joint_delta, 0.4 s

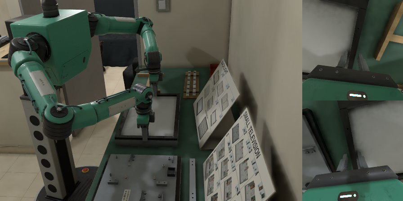R joints 64 37 -82 103 68 -86 51, 548 -146 55, 0 1 -100, -24 97 1, 33. L joints 66 61 -91 123 -112 78 -102, 443 275 56, 0 0 -100, -25 97 -1, 33. Torso joints 725. Base. Camera 1009 -1196 814, -33 83 -46, 94 35 -5

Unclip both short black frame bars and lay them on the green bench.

R497500499499497503499500 L497500498498495495499500 B500500500
